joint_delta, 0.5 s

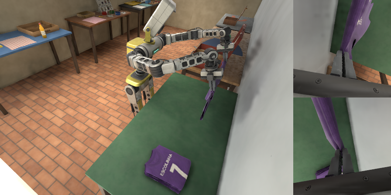R joints 106 30 -83 63 83 -92 -57, 616 -212 1204, 37 -1 -93, 93 0 37, 4. L joints 105 32 -80 65 82 -93 -58, 612 227 1205, 37 0 -93, -93 0 -37, 3. Torso joints 466. Base. Camera 623 -1040 1752, -35 65 -67, 85 52 5

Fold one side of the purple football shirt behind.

R500500500500500500500502 L499501500501499501501497
